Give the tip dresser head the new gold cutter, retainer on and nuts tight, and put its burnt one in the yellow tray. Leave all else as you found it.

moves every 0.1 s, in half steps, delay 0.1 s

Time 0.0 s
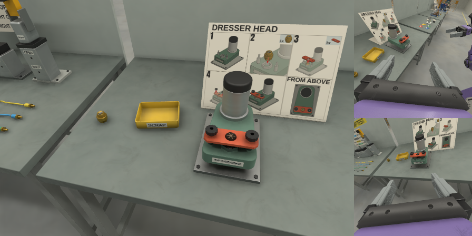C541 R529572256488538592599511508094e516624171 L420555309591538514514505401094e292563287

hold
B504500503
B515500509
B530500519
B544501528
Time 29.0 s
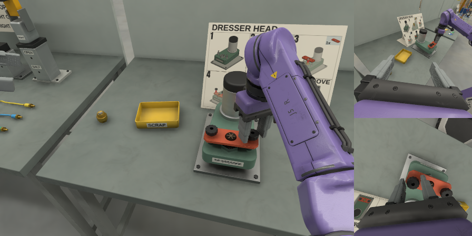C541 R541603346500600500403500477040e541574266 L411555359586538533534505406094e290563311

R500500500500404500500
R500500500500370500500
R500498500500360500494
R500498500500358500500
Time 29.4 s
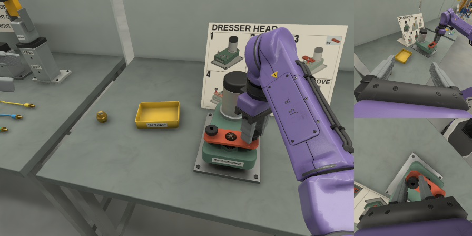C541 R541603346500600500429500429031e540573266 L411555359586538533534505406094e290563311

R500498500500358500500
R500498498500358500500
R500498498500358500500
R500498498500358500500
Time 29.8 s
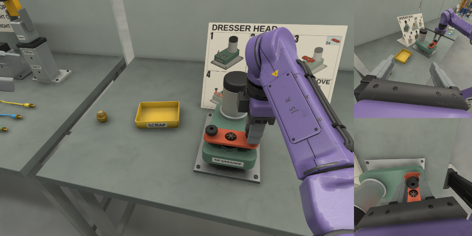C541 R541603346500600500500500400031e540572266 L411555359586538533534505406094e290563311

R500498498500358500500
R500498500500358498500
R500498500500358498500
R500498500500358500500e500502502
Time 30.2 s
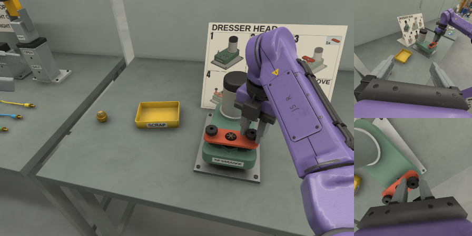C541 R541603346500600500585500447031e540570265 L411555359586538533534505406094e290563311

R500498498500358500500
R500498498500358500500
R500498498500358500500e500500500
R500498498500358500500
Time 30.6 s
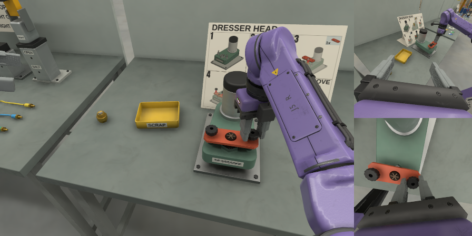C541 R541603346500600500594500533031e540570265 L411555359586538533534505406094e290563311

R500498498500358500500
R500498498500358500500e500500500
R500498498500358500500
R500500500500358500500
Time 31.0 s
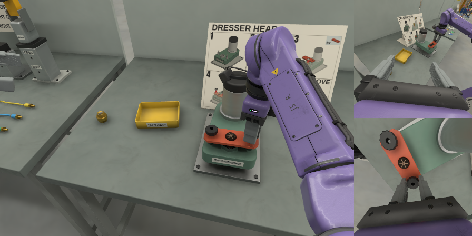C541 R541603346500600500543500590031e540570265 L411555359586538533534505406094e290563311

R500500500500366500500
R500494500500408500500
R500490500500456500500
hold
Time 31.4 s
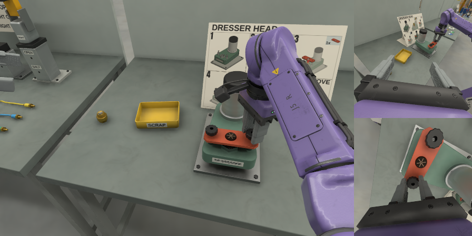C541 R541602346500600500461500592031e539569265 L411555359586538533534505406094e290563311

hold
hold
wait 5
R500494500
R500486498500502500500
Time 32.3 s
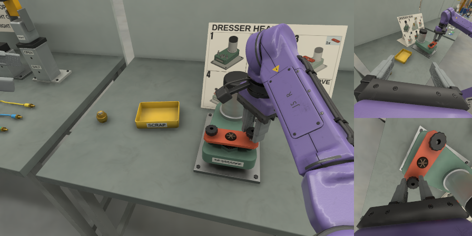C541 R541601346500600500460500592031e539569265 L411555359586538533534505406094e290563311

R507472495500510500500
R516464489500524500500
R534470480500550500500
R549488471500576500500
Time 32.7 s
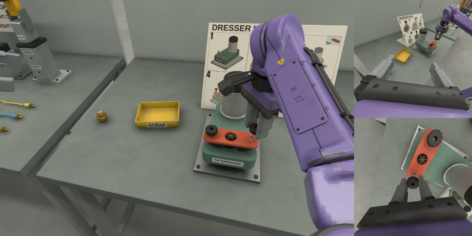C541 R543597345500600500469500595031e539567265 L411555359586538533534505406094e290563311

R555522468500598500500
R553554468498608500500
R548580473498612500500
R543590476500614500500
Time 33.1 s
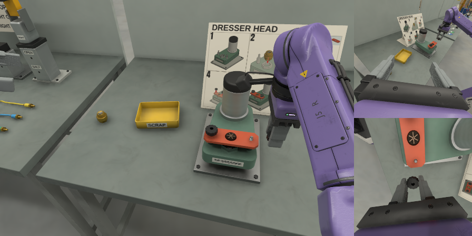C541 R552602339499600500529500596031e540572261 L411555359586538533534505406094e290563311

R539594477500614500500
R537592477500608500500
R531588480500590498500
R523584486500568498500
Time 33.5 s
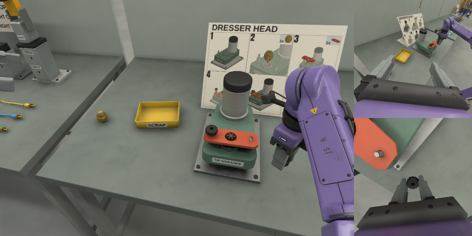C541 R560619335499600500584501554031e543582256 L411555359586538533534505406094e290563311

R512570492500540498500
R505556497500518500500
R500536500
R500522500
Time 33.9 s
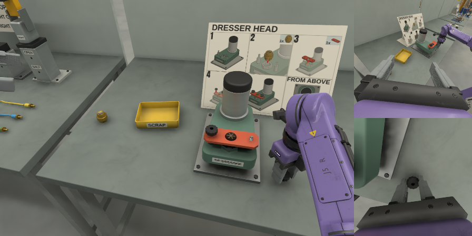C541 R562631334500600500595500532031e543588253 L411555359586538533534505406094e290563311

hold
hold
hold
R500502500500500500514
hold
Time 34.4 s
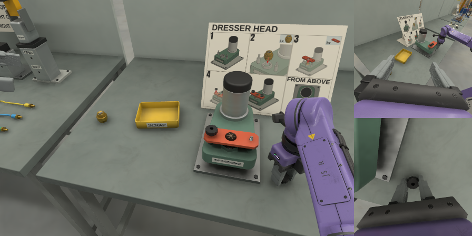C541 R562633334500600500595500532031e543588253 L411555359586538533534505406094e290563311

hold
hold
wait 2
R500490500
R500480500500502500500
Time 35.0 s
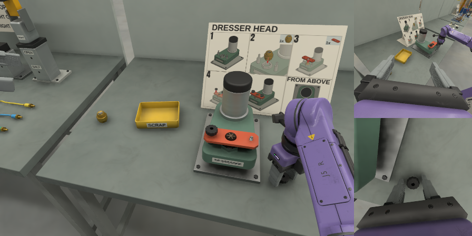C541 R562633334500600500595500532045e543588253 L411555359586538533534505406094e290563311

R498460500500510500500
R496446501500522500500
R491430502500550500500
R487420506500578500500
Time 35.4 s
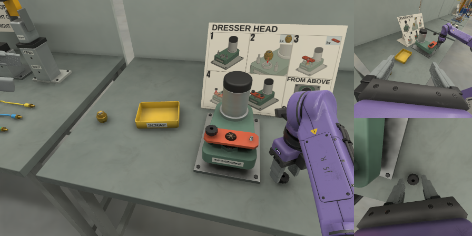C541 R562627334500600500596500527045e543587253 L411555359586538533534505406094e290563311

R484414507500602500500
R484414507500614500500
R482412507500620500500
R482414507500620500500
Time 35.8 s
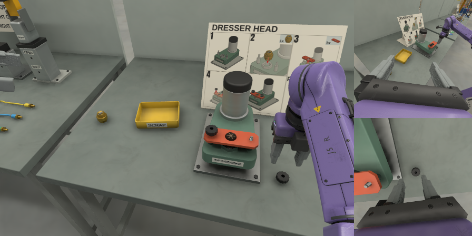C541 R559612335500600501595500470045e543582256 L411555359586538533534505406094e290563311

R478416508500620502500
R473424511500620502500
R462442517498620500500
R447462522498618500500
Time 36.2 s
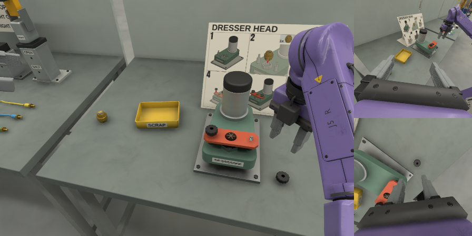C541 R555595337499600501539501408045e541573261 L411555359586538533534505406094e290563311

R433482530498618500500
R424492534500618500500
R420496535500620500500e493488525
R418496535502620500500e491480525
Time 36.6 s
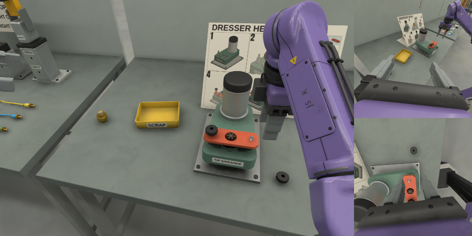C541 R542592342500600500466500406045e540572267 L411555359586538533534505406094e290563311

R416496534502620500500e488476528
R416496534502620502500e488478532
R420498533500618502500e485478534
R426500532500612502500e485482534
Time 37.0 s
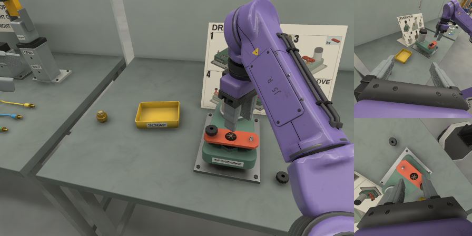C541 R527591348500600500410500455045e537567272 L411555359586538533534505406094e290563311

R440510525500588502500e491494527
R458520518502560500500
R478524508502532500500
R493522503
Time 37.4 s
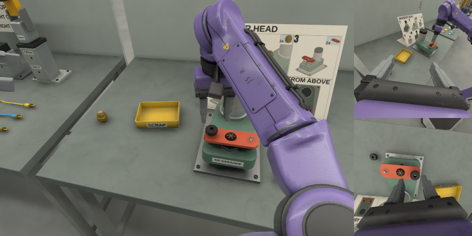C541 R517593353500600500400500506045e536567277 L411555359586538533534505406094e290563311

R500512500
hold
hold
hold
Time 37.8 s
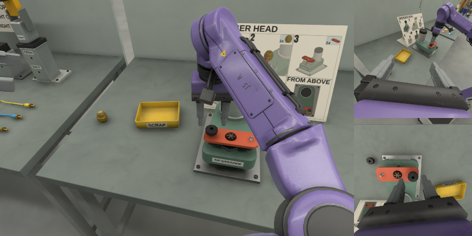C541 R517595353500600500400500509045e537568276 L411555359586538533534505406094e290563311

hold
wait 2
R500508500
R500518500
R500534500
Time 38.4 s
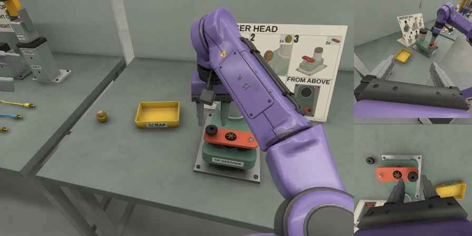C541 R517596353500600500400500509045e537568276 L411555359586538533534505406094e290563311

R502542500
R502540500e505510493
R500530500e504504493
R500516500e501498494
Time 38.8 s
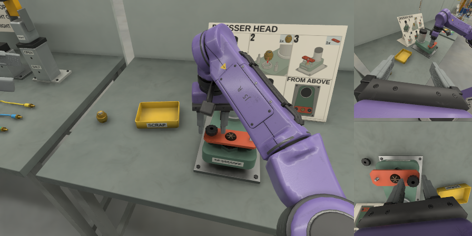C541 R517603353500600500400500509045e538571275 L411555359586538533534505406094e290563311

R500508500500500500460
R500500500500500500460
R500500500500500500461
hold
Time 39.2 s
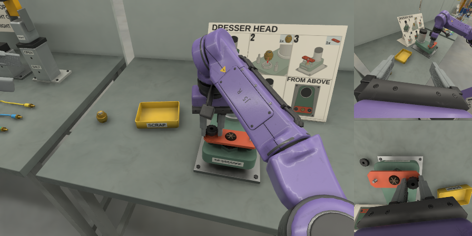C541 R517604353500600500400500509030e538571275 L411555359586538533534505406094e290563311

R500500500500492500500
R500498500500452500500
R500498500500404500500
R500498500500370500500
R500498500500360500500
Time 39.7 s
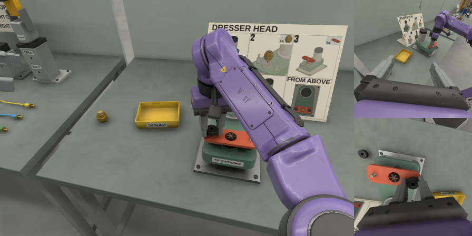C541 R517604353500600500402500482030e538570275 L411555359586538533534505406094e290563311

R500498500500358500500
R500498500500358500500
R500498500500358500500
R500498500498358500500
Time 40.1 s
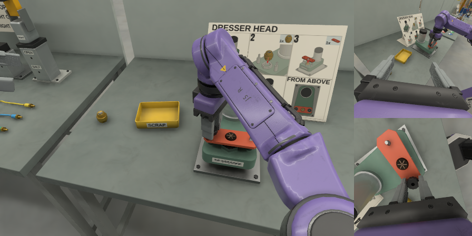C541 R517604353500600500452500412030e538569274 L411555359586538533534505406094e290563311

R500498500498358500500
R500498500498358500500
R500498500500358500500
R500498500500358500500
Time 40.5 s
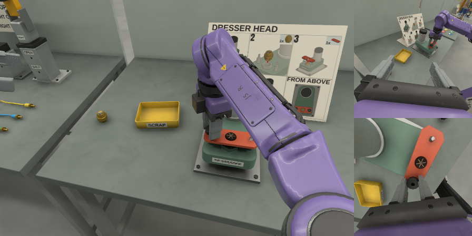C541 R517604353500600500539500408030e537567273 L411555359586538533534505406094e290563311

R500498500500358500500
R502498500500358500500
R502498500500358500500
R500498500500358500500
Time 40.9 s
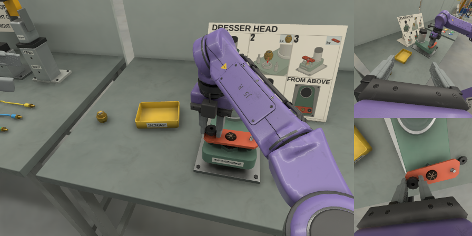C541 R517604353499600500599501484030e537565273 L411555359586538533534505406094e290563311

R500498500500358498500
R500498500500358498500
R500498500500358498500
R500498500500358500500
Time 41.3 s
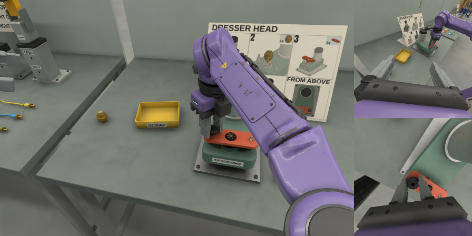C541 R517604353499600500581501559030e536564273 L411555359586538533534505406094e290563311

R500498500500358500500e502506502
R500498500500358500500
R500498500500358500500
R500498500502366500500
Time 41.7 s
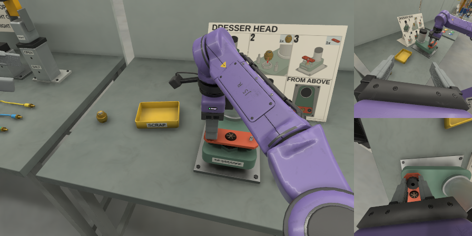C541 R517604353500600500493500600030e536564273 L411555359586538533534505406094e290563311

R500498500502408500500
R500498500500454500500
hold
hold
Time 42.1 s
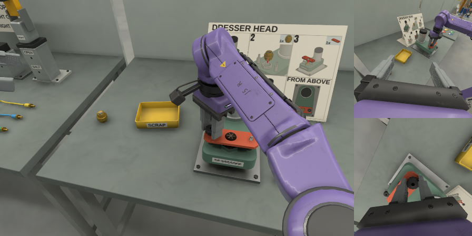C541 R517604353500600500445500583030e536563273 L411555359586538533534505406094e290563311

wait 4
R502496500
hold
hold
R500500500
hold
hold
hold
R500498500500550500514
R502498500500600500510
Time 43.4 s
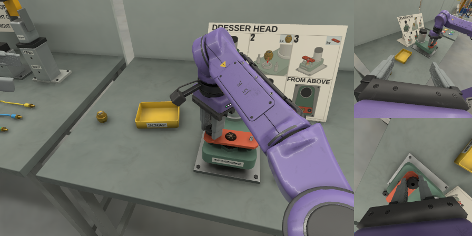C541 R517604353500600500445500583036e536563273 L411555359586538533534505406094e290563311

R502498498500636500500
R500500498500642500500
R500500500500642498500
R500500500500642500500
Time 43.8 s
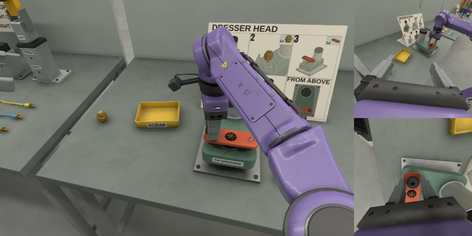C541 R517604353500600500512500599040e536565273 L411555359586538533534505406094e290563311

R500500500500642500500
R500498500502642500500
R500500500500642500500
R500500500500642500500
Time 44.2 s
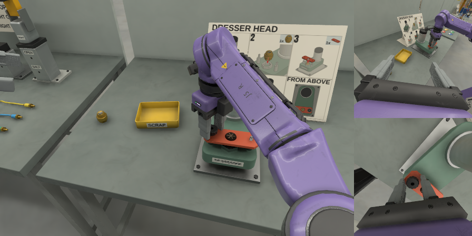C541 R517604353500600500591500542040e537567273 L411555359586538533534505406094e290563311

R498500500500642500500
R500500500500642500500
R500500500500642500500
R500500500500642500500
